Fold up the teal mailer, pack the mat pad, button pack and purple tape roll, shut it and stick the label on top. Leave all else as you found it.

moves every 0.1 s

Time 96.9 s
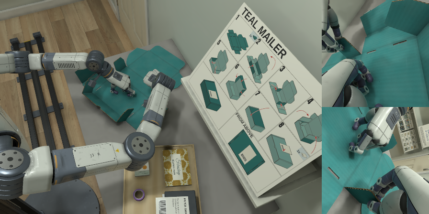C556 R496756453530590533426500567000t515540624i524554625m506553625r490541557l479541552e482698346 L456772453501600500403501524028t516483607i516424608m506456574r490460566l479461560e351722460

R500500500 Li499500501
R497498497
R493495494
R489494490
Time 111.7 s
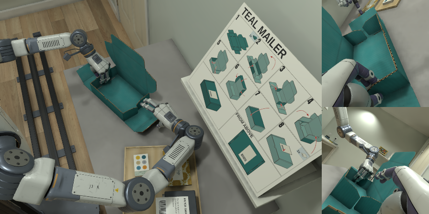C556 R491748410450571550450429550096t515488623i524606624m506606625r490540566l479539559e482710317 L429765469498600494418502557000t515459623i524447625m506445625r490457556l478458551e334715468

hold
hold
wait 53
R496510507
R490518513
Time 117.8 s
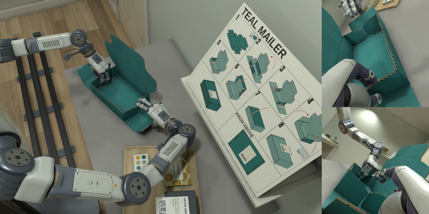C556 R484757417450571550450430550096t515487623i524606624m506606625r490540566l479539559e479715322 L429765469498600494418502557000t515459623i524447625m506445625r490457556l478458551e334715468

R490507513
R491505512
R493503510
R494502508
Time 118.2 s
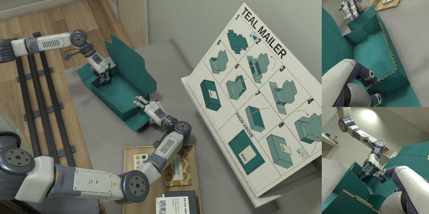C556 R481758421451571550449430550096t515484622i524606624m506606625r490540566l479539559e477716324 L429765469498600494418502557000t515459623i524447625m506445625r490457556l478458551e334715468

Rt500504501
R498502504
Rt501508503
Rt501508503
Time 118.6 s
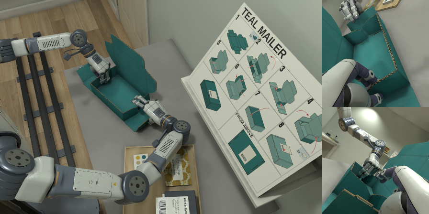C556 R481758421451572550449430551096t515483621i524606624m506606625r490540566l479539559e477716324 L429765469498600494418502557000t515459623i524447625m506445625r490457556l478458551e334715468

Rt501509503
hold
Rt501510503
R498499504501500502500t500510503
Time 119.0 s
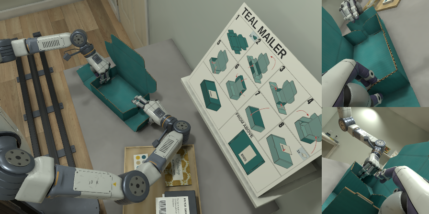C556 R481758421451572550449430551096t515485622i524606624m506606625r490540566l479539559e477716324 L429765469498600494418502557000t515459623i524447625m506445625r490457556l478458551e334715468

R498495504502500503500t500511503
R497492505
R497490505502499502500t501512503
R496489506502499503500
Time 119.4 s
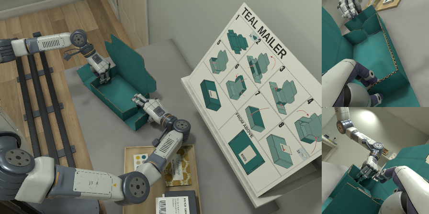C556 R480754421450570551450429549096t515485622i524606624m506606625r490540566l479539559e478716323 L429764469498600494417502556000t515459623i524447625m506445625r490457556l478458551e334715468

R496488506502500503500t501513504
R495486507503500503500
R494484509503500503500t500512503
R492483511503499504500
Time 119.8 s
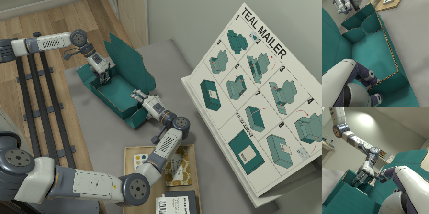C556 R479748423448568552452426548096t515482621i524606624m506606625r490540566l479539559e478716322 L429764469497600493417502556000t515459623i524448625m506446625r490457556l478458551e334715468

R489482512503499504500
R487482515504499504500t500512503
R485483517504500504500t501510502
R484485518504500504500t501505501
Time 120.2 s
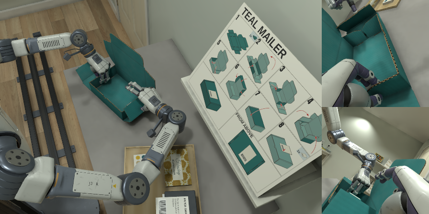C556 R474741428445563555455423545096t515492623i524606624m506606625r490540566l479539559e478716323 L429765469498600494418502557000t514460623i524449624m506446625r490457555l478458551e334715468

R486487517504500504500
R490493512
hold
hold
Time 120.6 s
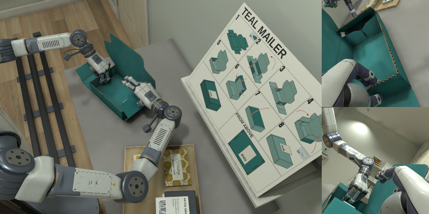C556 R470737431444560556457420542096t515492623i524606624m506606625r490540566l479539559e477717325 L429765469498600495418502557000t514460623i524449624m506446625r490457555l478458551e334715468

R501502502
Rt501500500
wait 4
Rt501500500
hold
hold
hold
Rt502501500
hold
hold
hold
Rt501500500
hold
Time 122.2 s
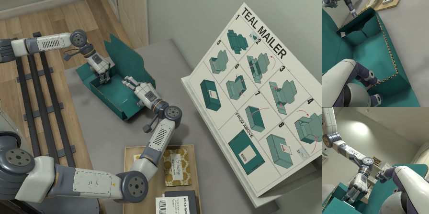C556 R470737431444560557457420542096t516491623i524606624m506606625r490540566l479539559e476717325 L429765469498600495418502557000t514460623i524449624m506446625r490457555l478458551e334715468

hold
hold
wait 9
R508506495t500517503i500486501m500490500 Lt504475489i497510496m500512494
R516510487499500500500t499519502i500484501m500488500 Lt506466482i496515493m499516490
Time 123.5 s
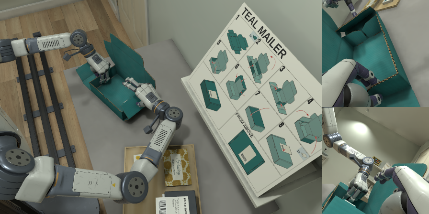C556 R472739429444560556457420542085t516499625i523597625m506601625r490540566l479539559e476717324 L429765469498600495418502557000t514459623i523448625m507445625r490457555l478458551e334715468

R521511482498500499500t499515501i500486501m500488500 Lt506465481i496516492m499517490
R521510482498500499500t499508499i500488500m500488500
R521508482498500499500t500507499i500488500m500488500 Li497517492
R521506481498500498500t500508500i500489500m500488500
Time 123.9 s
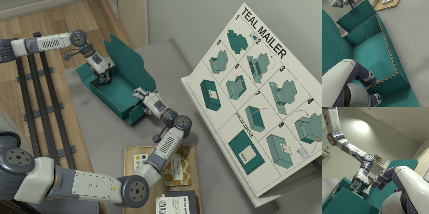C556 R480742421445563555456422544056t515512624i523581625m506585625r490540566l479539559e478716321 L429765469498600494418502557000t513459623i522449625m505446625r490457555l478458551e334715468

R522504481497500497500t500510500i500488500m500488500e507491490
R522505482497500497500t500510500i500495500m500488500e507490491
R519506484497500498500t500503500i500495500m500495500
R515507487498500499500t500502500m500495500
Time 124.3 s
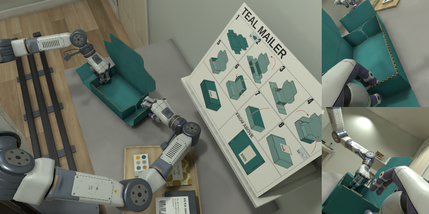C556 R488744413447567553453425547037t515521624i523572626m506573625r490540566l479539559e480713318 L429765469498600494418502557000t513459623i522449625m505446625r490457555l478458551e334715468

R510508493498500499500t500501500m500498500
R506510497t501514497i499493498m500492498r500500498l500500499
R503512500499500499500t500506499i500496499m500497499r499500500l501500500
R503513500499500499500t501515497i500492499m500492498r500500498l500500498
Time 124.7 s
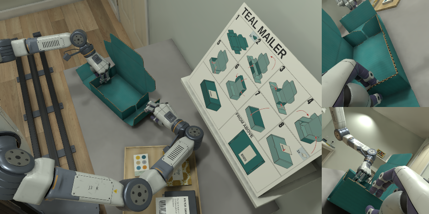C556 R490748411448568552452427548023t515529623i523566624m506568624r490540565l479539559e480713318 L429765469498600494418502557000t513459623i522449625m505446625r490457555l478458551e334715468

R503512500499500499500t499494501i501504501m500503501r500500501l500500501
R503511500499500499500
R503511500499500499500t499490502
R503512500498500499500t500496501
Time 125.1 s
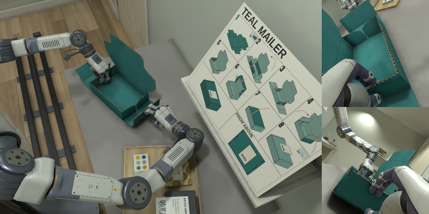C556 R491752410449569551451428549031t515524624i524570625m506570625r490540566l479539559e479714319 L429765469498600494418502557000t513459623i522449625m505446625r490457555l478458551e334715468

R503512500
R502512500
R502512500499500499500
R503511500
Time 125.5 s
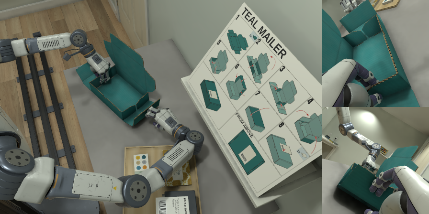C556 R492756409450571550450429550032t515523624i524570625m506570625r490540566l479539559e479715321 L429765469498600494418502557000t513459623i522449625m505446625r490457555l478458551e334715468

hold
hold
hold
Rt501504500i500499500m500499500
R501502501t501514497i499494499m500494498r500500498l500500498
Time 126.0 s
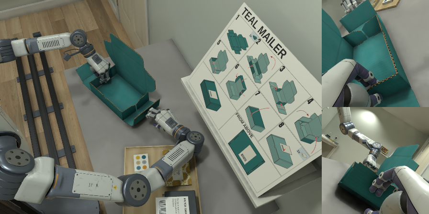C556 R492757409450571550450429550030t515525624i524570625m506570625r490540566l479539559e479715322 L429765469498600494418502557000t513459623i522449625m505446625r490457555l478458551e334715468

Rt501506499i500498500m500498500r500500499l501500500
Rt501513496i499493498m500493498r500500498l500500498
R498502505t499493501i500501500m500501501r500500501l500500501
R493502511t499492502i500502501l500500501
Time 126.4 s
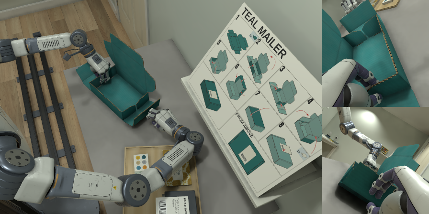C556 R492757410450571550450429550019t515532623i523565624m506565624r490540565l478539559e478715322 L429765469498600494418502557000t513459623i522449625m505446625r490457555l478458551e334715468

R488499515e500500501
R486494516
R486489517t500499500
R485488518m500501501
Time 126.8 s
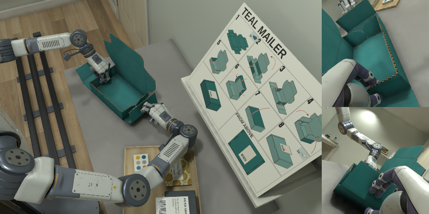C556 R486754416450571550450429550027t515526624i523567625m506567625r490540566l479539559e478715321 L429765469498600494418502557000t513459623i522449625m505446625r490457555l478458551e334715468

R484489519
R483492520
R482495520 L498510501
R482498520i501502500 L498508501
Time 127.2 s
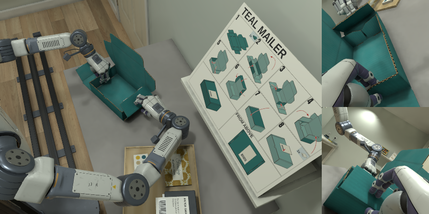C556 R478751423450571550450429550026t515526624i523567625m506567625r490540566l479539559e477716322 L429765469498600494418502557000t513459623i522449625m505446625r490457555l478458551e334715468

R484501518497500498500m500501500 L498506501498500503500
R487504516492500493500m500502500e506492503 L498504501
R490507513489500489500i500499500 L498502501
R491509511488500488500 L499500501
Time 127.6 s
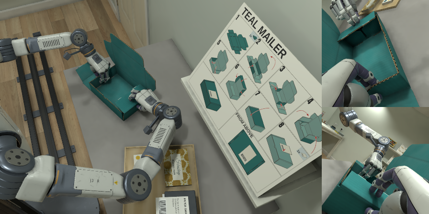C556 R473752429458581542443441557028t515526624i524568625m506568625r490540566l479539559e479714324 L429764469496600493418501557000t513459623i522448625m505446625r490457556l478458551e334715468

R493508507491500490500 L499500501
R497505503495500495500
L500501501
hold
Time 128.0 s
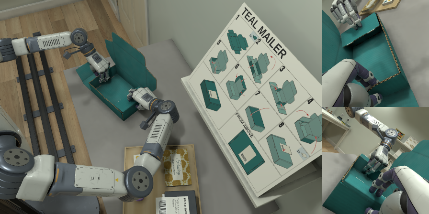C556 R472754430464586536439449561028t515526624i524568625m506569625r490540566l479539559e480712325 L429764469496600493418501557000t513459623i522448625m505446625r490457556l478458551e334714469

hold
R500502501i499500500
R500503501
R499508502
R498513503
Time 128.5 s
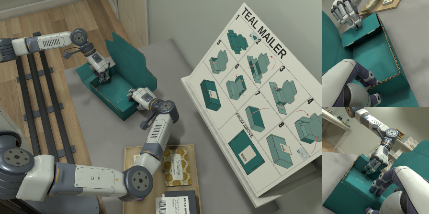C556 R472755430464586537439448560028t515526624i523568625m506569625r490540566l479539559e480712326 L429764469496600493418501557000t513459623i522448625m505446625r490457556l478458551e335714469

R497516504m501499500
R497517503i500499500
R498512502
Rm500498501
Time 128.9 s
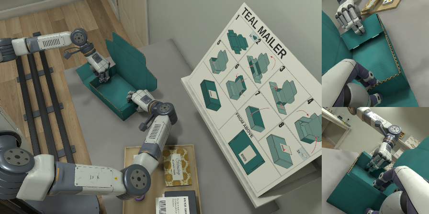C556 R471759431464586536439448561029t515525624i523569626m507569625r490540566l479539559e478714327 L429764469496600493418501557000t513459623i522448625m505446625r490457556l478458551e335714469

Rt501504500i500497500m499498500
Rt502515496i500492498m499493497r500500498l500500498
Rt503528491i499486496m499487494r500500497
Rt503531488i498485495m499486494l501500497
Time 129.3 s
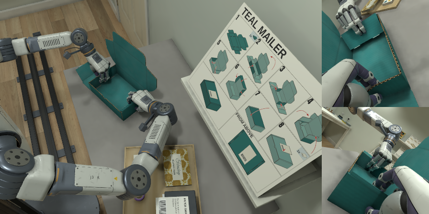C556 R471760431464586536439449561020t515529623i524564625m506564624r490540564l478539558e478715327 L429764469496600493418501557000t513459623i522449625m505446625r490457556l478458551e335714469

Rt503526490i498489496m499490496r500500497
R499504501t503527489i498488496m499489496l501501498
R499509502t503528489i499487496r500500497l500500498
R499514502t503529488m500488495l500500498
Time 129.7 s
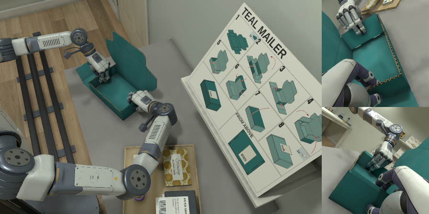C556 R471760431464586537439449560016t515532623i523563624m506563624r490541561l479540555e478715328 L429764469496600493418501557000t513459623i522449625m505446625r490457556l478458551e335714469

R499518502498500500500t503529488i498486495r500501497l500500498
R499521501496500498500t504530487m500487495l500501498 Lt507465480i497517491
R499522501493500496500
R499524501491501495500t504531486i498485495m499486494r500500498l500501498e502496505
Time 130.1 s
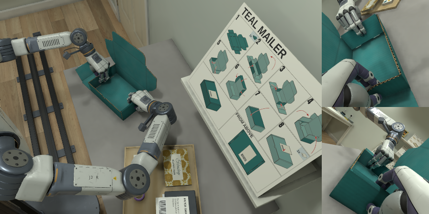C556 R471761431469588535436453561012t516534622i523561624m507561623r490544560l479540553e479714328 L428764469496600493418501557000t512459623i523449625m505446625r490457556l478458551e335714469

R499525501490501495500e503495506 L501502501
R499526500489501495500r500500499l500501499
R499525501489501496500l500501499
R499525501489500496500
